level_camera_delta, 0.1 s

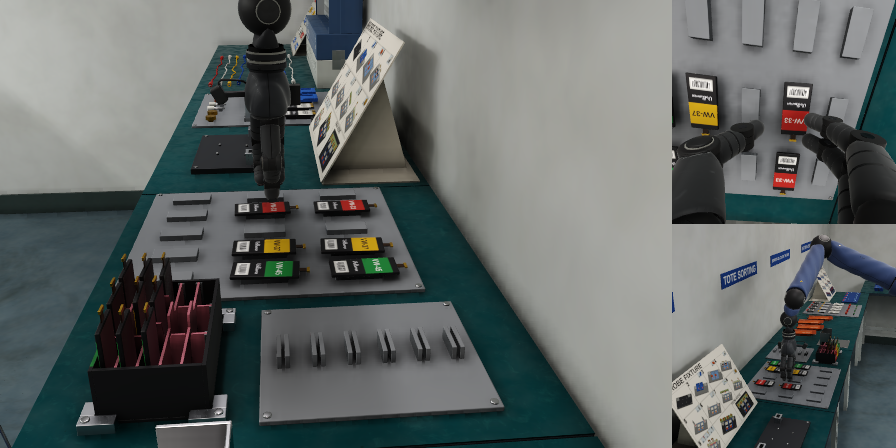R -105 347 1006, -1 100 2, -14 -2 99, 51, tips 0 -38 177, 15 36 178, -15 36 178. Camera 416, 0 39 92, 100 0 0

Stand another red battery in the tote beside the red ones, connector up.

R503506522501498498501t500499500i500500500m500499500
